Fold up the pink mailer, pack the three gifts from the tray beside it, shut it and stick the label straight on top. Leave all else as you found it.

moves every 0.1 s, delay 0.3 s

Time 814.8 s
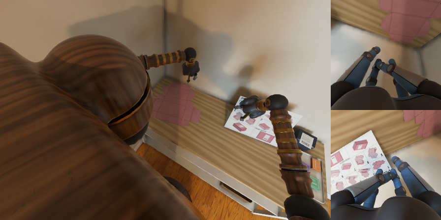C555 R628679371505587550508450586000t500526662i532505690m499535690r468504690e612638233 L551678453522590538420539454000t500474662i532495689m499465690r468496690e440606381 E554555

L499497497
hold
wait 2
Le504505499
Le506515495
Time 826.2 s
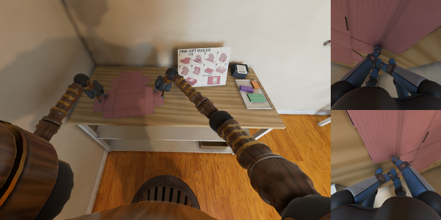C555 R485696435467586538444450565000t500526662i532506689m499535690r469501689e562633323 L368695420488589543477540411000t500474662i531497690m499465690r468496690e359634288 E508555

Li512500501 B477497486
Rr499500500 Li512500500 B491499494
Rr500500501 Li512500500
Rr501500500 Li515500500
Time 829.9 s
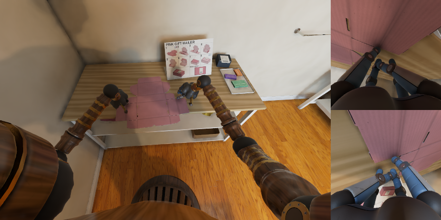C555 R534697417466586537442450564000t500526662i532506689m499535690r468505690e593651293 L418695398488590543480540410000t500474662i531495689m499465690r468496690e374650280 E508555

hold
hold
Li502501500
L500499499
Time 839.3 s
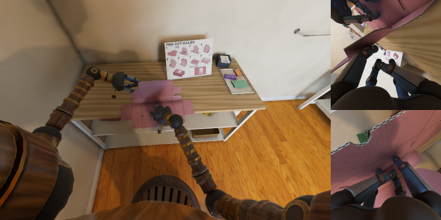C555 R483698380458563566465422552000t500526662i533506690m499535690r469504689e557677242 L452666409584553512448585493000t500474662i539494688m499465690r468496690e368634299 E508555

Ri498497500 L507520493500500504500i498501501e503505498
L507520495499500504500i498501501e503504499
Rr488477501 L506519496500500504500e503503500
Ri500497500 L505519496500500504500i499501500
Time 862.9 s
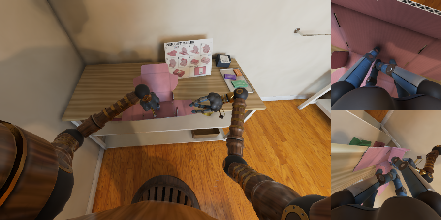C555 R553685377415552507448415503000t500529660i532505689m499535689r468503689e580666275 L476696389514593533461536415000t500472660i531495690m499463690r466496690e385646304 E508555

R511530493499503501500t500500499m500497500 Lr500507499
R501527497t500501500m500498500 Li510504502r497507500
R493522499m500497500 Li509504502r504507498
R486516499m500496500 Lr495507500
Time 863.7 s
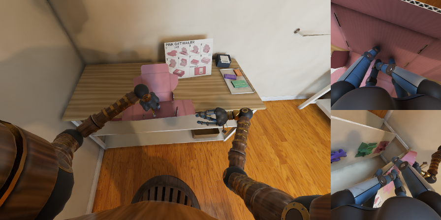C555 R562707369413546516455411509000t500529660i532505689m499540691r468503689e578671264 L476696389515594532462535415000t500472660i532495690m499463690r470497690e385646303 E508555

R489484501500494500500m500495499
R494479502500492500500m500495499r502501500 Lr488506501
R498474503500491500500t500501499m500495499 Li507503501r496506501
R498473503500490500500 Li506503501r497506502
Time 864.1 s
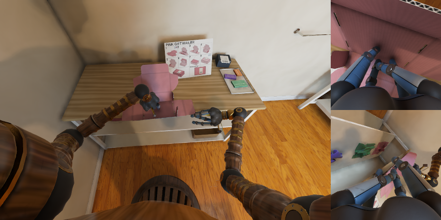C555 R554704369413547514454412508000t500529660i532505689m499537691r468503689e576671264 L476696390514593532462535415000t500472660i532495689m499463690r466497688e385646304 E508555

R495473504500489500500r500501500 Li508503502r498506502
R491474505500490499500t500501499m500496499 Li509503502r498506502
R487476504500492499500r499502500
R483479502500494499500r498503501e507494510 Li507503502r491506502
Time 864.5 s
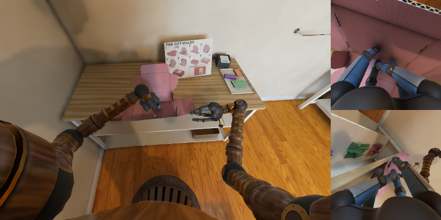C555 R553695370412547503453412502000t500528660i532505689m499537691r469503689e578669270 L476696389514594532462535415000t500472660i532495689m499463690r465497688e385646304 E508555

R480482500501496499500t500500499m500497499r497503501e508497504 Li507503502r493506502
R477486498m500498499r497503501e505499500
R474490497500499500500r496503501e499501498 Li505503502r494505502
R473496496500499499500t500502498m500499499e494503497 Li506503502r495505502
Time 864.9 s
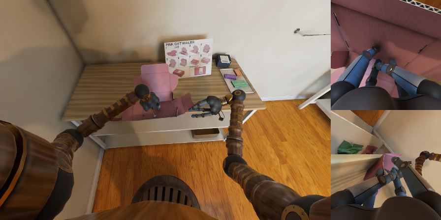C555 R546684371413549492451413496000t500528660i532505689m499537690r469503690e582665277 L476696389514594533462535415000t500472660i533495689m499463690r467497689e385646304 E508555

R472500497500500499500t500501499m500502500r496502500 Lr497505501
R472503497500500499500t500501499r500501500 Li508503502r499505501
R473505497500500499500t500501499m500501500 Li509503502r498505501
R474506497500500499500m500499500r500500499
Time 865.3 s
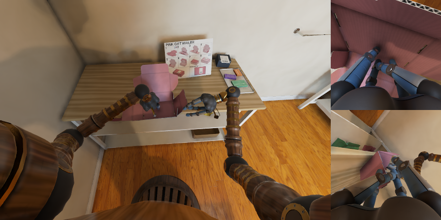C555 R535680370415551491449414495000t500529659i532505689m499536689r465504691e580666276 L476696389514594533462535415000t500472660i531495690m499463690r468497689e385646304 E508555

R475507497m500494499r498500500 Li508503501r496505501
R482507497t500498502m500495500r496498500 Li509503501r497505500
R491504498r498499499
Rm500496500r498498499 Li506503501r495505501
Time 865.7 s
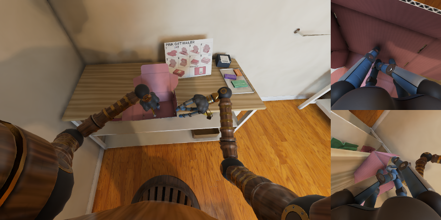C555 R525682369415553491448415495000t500529659i532505689m499538690r468506690e577667274 L476696389514594533462535415000t500472660i532495690m499463690r469497690e385646304 E508555

Rt500499501m500498500r500497499 Lr496505501
Rt500500501m500496499r499497500 Li505503501
R506494500m500496499r501497500
R516483501t500501499 Li504503501
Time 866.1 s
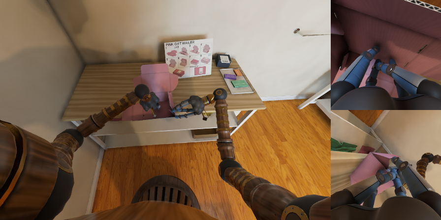C555 R520684368415552491448415495000t500527660i532505689m499536690r467506689e575668273 L476696390514594533462535415000t500472660i533495689m499463690r468497689e385646304 E508555

R523476502t500503498
R525475502500499501500r502501500 Li503503501
R526477502m500497499
R528480503500500501500t500501499r502501500e519491509
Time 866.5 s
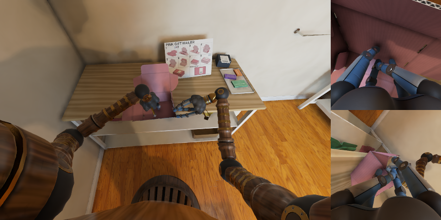C555 R523680369415553491448415495000t500528661i532505689m499536690r467502688e576667274 L476696389514594533462535415000t500472660i533495689m499463690r468497690e385646304 E508555

R527483503t500501499m500497499r500501501e524491507 Lr496505501
R525485504500501499500m500499499r499501501e524491506
R516484505500503498500r499501501e520493504
R505479505500506497500m500495499e516494502
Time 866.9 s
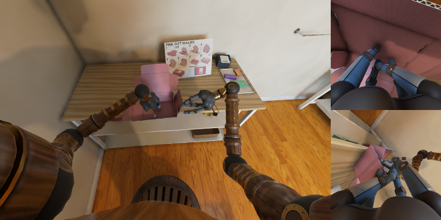C555 R535670369415552491449414495000t500529660i532505689m499536690r469502688e582665277 L476696389514594533462535415000t500472660i533495689m499463690r468497690e385646304 E508555

R492478505499509495500m500492498e513496500 Li503503501
R480480506498512493500e509497499
R472486506498513492500m500494499e500500499 L500502499499505499500
R468493506498514491500m500496499 L498488496501512498500
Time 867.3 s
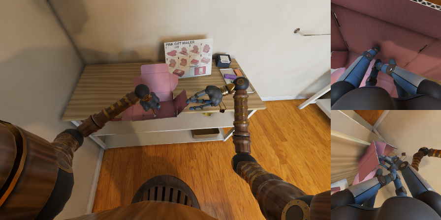C555 R541661372417555497445417498000t500529660i532505689m499536689r468503690e592661278 L476696389513594533462535415000t500472660i532495689m499463690r468497690e385646304 E508555

R467497506497516490500t500500499 L495477494502517496500e477485497
R467497504497516490500m500499499 L492476492503519495500i499499500r501498500
R468498504497516491500m500496499 L491484490504519495500i497498499r503496499
R467499505497516491500t500497502m500497499 L491493489504519495500r503496499
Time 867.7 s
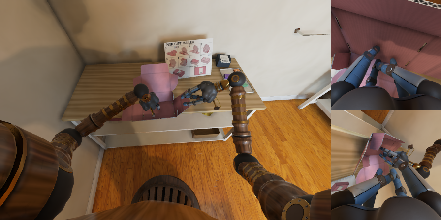C555 R529657375426566510435425514000t500529660i532505689m499534689r468503690e589662277 L476692387518593532453537420000t500472660i535497690m499463690r465501690e379643302 E508555

R468500506497515490500t500496503m500498499 L491499490504518495500i498498499
R468500506498515490500t500496503m500498499 L491501490504518494500i500499500
R469503507497514490500t500499501m500499500 L491501490504518494500
R471507509497510490500t500502499m500498500 L490500490504518494500
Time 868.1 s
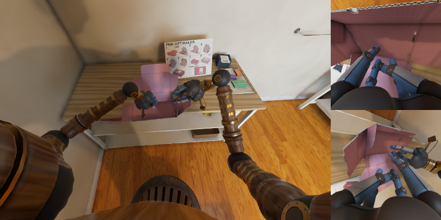C555 R515657378441577523431437534000t500527661i532505689m499533689r468503690e584661282 L473687384534589530435545439000t500472660i532496689m499463690r468497690e370639295 E508555

R476513512496504490500t500503498m500497500 L489501490504518494500
R480521516496498490500m500498500 L486503491503517494500
R485527516496495491500m500497500 L482505492502517494500
R490532514496493493500t500502499m500498500 L478506492502517493500e487490490
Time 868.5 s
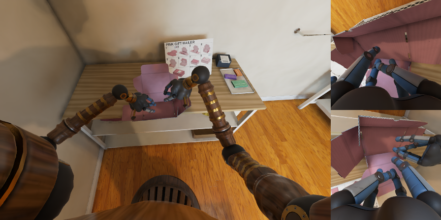C555 R503660383458587527429450550000t500525662i532505689m499532688r468503690e579656293 L469687380549584524426554461000t500472660i532495690m499463690r468497690e362636287 E508555

R495533510498494496500 L472505492502515495500
R499533504499496498500t500501499 L466505492501512498500
R500533500t500504497m500498500 L460504493500508501500
R501533499e500508490 L455504493499505504500
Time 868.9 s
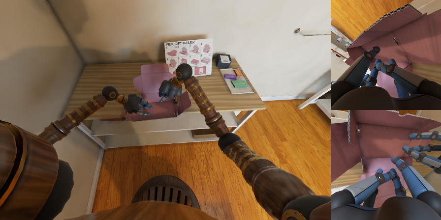C555 R497673390468593518420463547000t500526662i532505689m499533689r468503690e576651300 L461690376561578513424563483000t500472660i532495690m499463690r468497690e356631281 E508555

R501531498t500502498e501507491 L452503492499503507500
R501528499t500503497m500498499 L451503492499501509500
R501525499 L457503487499500508500e485482488
R501519499t500502498 L467503478499500507500
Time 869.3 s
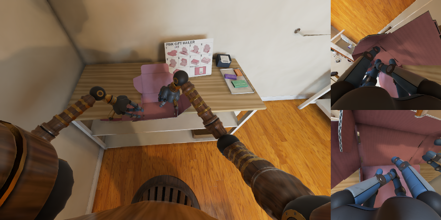C555 R497686390469593517418464545000t500527662i532505689m499535690r468503690e575653297 L445691373561579507422562491000t500472660i532495690m499463690r468497690e352628277 E508555

R502512499 L480501468499500505500
R500510497t500501499 L493501459499500503500
Rr497497500 L502502453
Ri501497501m500498500 L507503450e490488464
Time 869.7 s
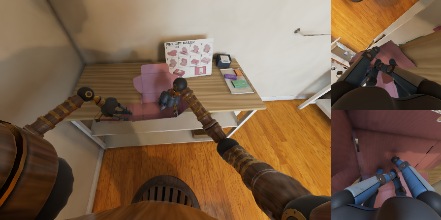C555 R497696391469593518418464545000t500527661i532506689m499534689r470505689e575656294 L426693368552585506415553491000t500472660i532495690m499463690r468497690e345621269 E508555

Ri501496501r497495501 L507502460e486477478
Rr499494501 L503500480e491484493
Ri502495501
Ri503495501r497493501
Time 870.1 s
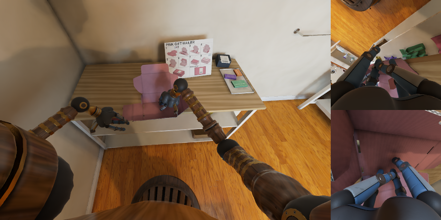C555 R497696392468593518419463545000t500527661i531508689m499535690r469507689e575657294 L425694346550586506414550491000t500472660i532495690m499463690r468497690e340616251 E508555

Ri504494501r496493501
Rr495492501
L504499500500500499500
Ri504494501r495492501 L517501502501500493500e500498506
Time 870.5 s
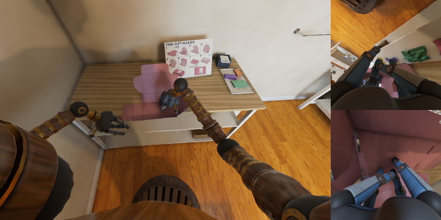C555 R497696392468593518419463545000t500527661i531507690m499535690r470506689e575656294 L425694344550586505414550491000t500472660i532495690m499463690r468497690e339615251 E508555

Rr495492501 L530502505502500487500e499495513
Ri505494501r495492501 L528502511502500487500e500497517
Rr495492501 L519501516501500490500e504506515
Ri506494501r495491501 L507500522501500494500e506510515
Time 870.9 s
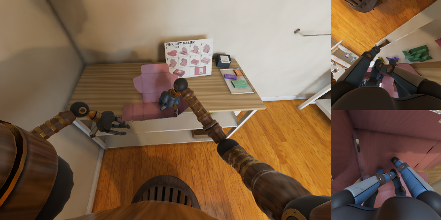C555 R497696392468593518419463545000t500527661i531506690m499535690r469505689e575656294 L430695344556583506418556491000t500472660i532495690m499463690r468497690e339614254 E508555

Ri505494500 L498499526501500497500e505508517
Rr496491501 L495498528m500503500r500499500e504504520
L498496528e504501523
Ri506494502r497491501 L504493528m500506499e505500525
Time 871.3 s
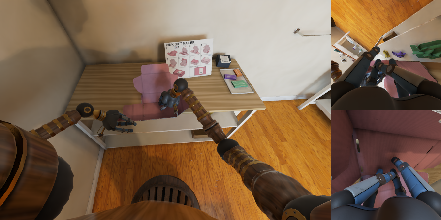C555 R497696392467593518419463545000t500527661i531506689m499535690r469505689e575656294 L437695352566575507426566492000t500472660i532495690m499463690r468497689e341616261 E508555

Ri507494502r496491501 L509492526e506500526
Rr496490501 L515491523t500499499e506499525
Ri504493501r495490502 L520491519m499507498e507502523
Rr495490502 L524492515t500499499m498507498e510509519
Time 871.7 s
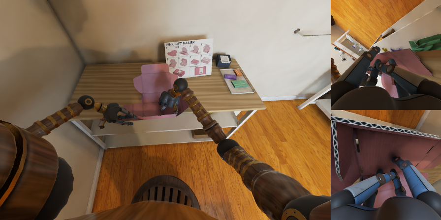C555 R497696392468593518419463545000t500527661i532506689m499535690r469504689e575656294 L437693365567574507426567492000t500472660i532495690m500463691r468496689e343616272 E508555

Ri504493502r493490502 L527494514t500500499
L528495514m499506498
Ri504494501 L528495514
Rr492490501 L526497512m499505498
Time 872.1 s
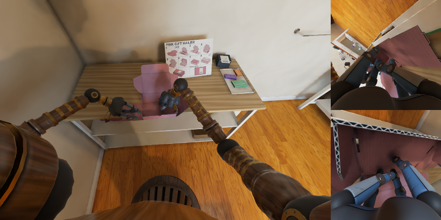C555 R497696392468593519419463544000t500527661i532505689m499535690r471504690e575657294 L446690373566574507426567492000t500473661i532495690m499466690r468496689e347618281 E508555

Ri506494501r491490501 L524499509m499506498
L521501504m500502499e508502513
Ri504494501 L519503498m500500499e506503508
Ri505493502r489490501 L519505492m500499500e504505503
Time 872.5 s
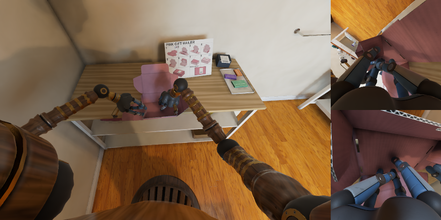C555 R497696391467593518419463544000t500527661i531505689m499535690r470504690e575656294 L456688378566574507426567492000t500474661i532495689m499468689r468496689e351619289 E508555

L516506488e503506500
Rr488490501 L510504492i501499500m500499500e502504499
Ri503493501r488490501 L504501497m500501500e501501500
Ri507493501r487490501
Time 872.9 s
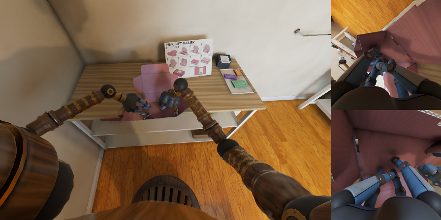C555 R497696391467593518419463544000t500527661i530505689m499535690r471504689e575656294 L465690377566574507426567492000t500473660i531495689m499467688r468496689e353621293 E508555

Ri508493501r487490501 Lt500499499
Rr486490500 Li502499501m500502500
Ri508493501 Lm500503499
Ri507494501r484490500 Li502499501m500504499
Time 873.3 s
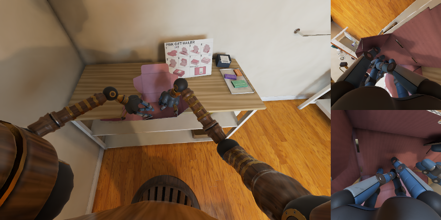C555 R497696391467593518419463544000t500527661i530505689m499535690r471503689e575656294 L467691376566574507426567492000t500473660i531495689m499466689r468496689e354621292 E508555

Rr484490501 L500500500t500499499i502500500
Ri505494501r479491502 Lm500502500
Ri504494501r489491502
L501500499m500503499
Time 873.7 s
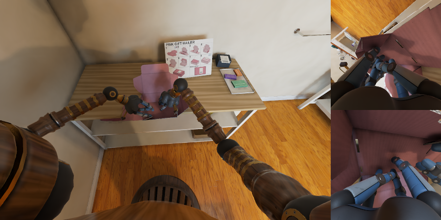C555 R497696391467593518419463544000t500527661i531505689m499535690r466503688e575656294 L467691376567574507426567492000t500473660i532494690m499467689r468496689e354621292 E508555

R501509499r492491503 Li502501501m500505499
Ri504494502 L497494504500500499500m500501500
Ri504494502r492492503 L490483512m500503499
Ri504494502r492492503 L483474515500499498500i502501500m500501500
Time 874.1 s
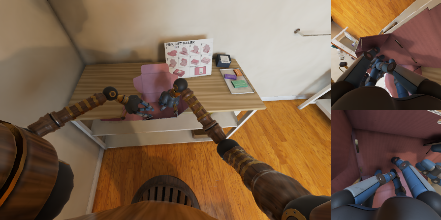C555 R497696391467593518419463544000t500527661i530505688m499535690r464503687e575656294 L467691376567574507426567492000t500473660i532494689m499466689r468496689e354621292 E508555

Ri508494502 L481471514500499495500i499500500
Rr492492503 L479472511498499493500m500503499
Ri509494502r492492503 L480476508496499492500i498500499m500501500e497499494
Rr489492503 L482482506493499491500i499500499m500501500e499501497
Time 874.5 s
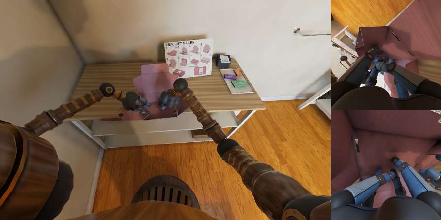C555 R497696391467593518419463544000t500527661i531505690m499535690r467503688e575656294 L461683381569572508428569491000t500473660i534495690m499466689r468496689e352619291 E508555

Ri509494502r492493502 L484490505490498491500i500500499m500504499e503505500
Ri505494501r490493502 L485495504488497491500t500498499i501500500m500502500e506508503
Ri504494501 L486498504487497491500e507507506
L487499504486498490500t500499499m500502500e508506509
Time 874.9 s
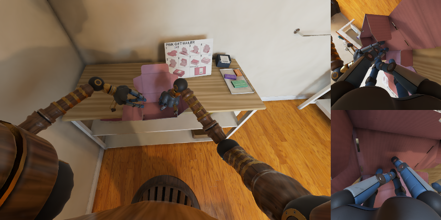C555 R497696392468593519419463545000t500527661i531505690m499535690r469503689e575656294 L453673384577564504437576484000t500473660i531495689m499465690r468496689e351619290 E508555

Ri506494501 L487499505486498491500t500499500m500502500
Ri504494500r489493502 L487499505486497491500m500502500
Ri510494501 L487499504486497491500t500499500
L486499503486498491500t500499498m500504499
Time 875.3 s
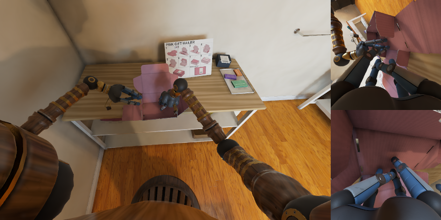C555 R497696392468593519419463545000t500527661i531505690m499535690r469503690e575657294 L446672386585552495450579466000t500472660i532495689m499464690r468496689e354622292 E508555

Ri511495501r489494502 L487499503486498492500t500501500
Ri512495501 L490500503489498494500
Ri512495501r488494502 L496500502495499497500t500500499m500503499
Ri512496500
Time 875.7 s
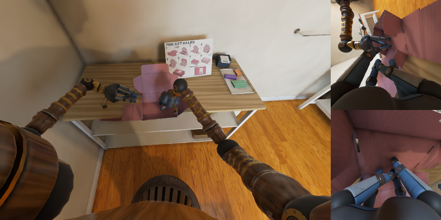C555 R497696392468593520419463545000t500527661i530504690m499535690r469503690e575657294 L441671388591540489461577449000t500471660i532495689m499463691r468496689e357624294 E508555

Ri513496500
Lt500498498
Ri513496500 Lt500506505i506500501m500495501r494500501
Ri509496501 Lt500539524i534501502m500468501r466501502
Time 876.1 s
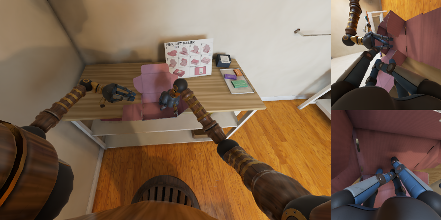C555 R497696391468593519419463545000t500527661i531505690m499535690r468503690e575657294 L438671389594533488466573441000t500472660i532495689m499465690r468496689e359625296 E508555

Ri507496502 Lt500578531i572503493m501430492r428503493
Ri505497502 Lt500610517i587505479m501415479r413503479
Ri504497502 Lt500619482i571504473m501429472r428503473
Ri504497502r488494502 Lt500589469
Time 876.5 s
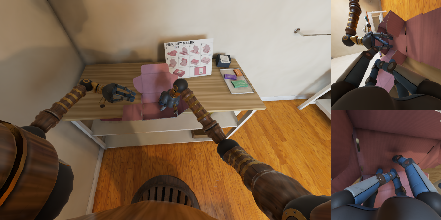C555 R497696392468593519418463545000t500527661i537504688m499535690r469503689e575657294 L438671388593533488466573441026t500495676i550495692m499448691r450497692e359625296 E508555

Lt500548474i522501485m500479486r478501485
Ri504498502 Lt500518487m500491493
Ri504498502r490494502
Ri503498502r491494502 Lt500501498
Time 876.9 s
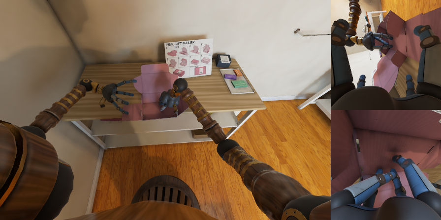C555 R497696391468593519418463545000t500527661i535504688m499535690r468503689e575657294 L438671389593533488466573441195t500628667i630500667m500368666r369500667e358625296 E508555

L505501501t500500499e501498504
Ri506498502 L514504503499500500500e505500509
Ri503498501r492494502 L520506505498500500500e509503511
L522506506498500500500e511504512
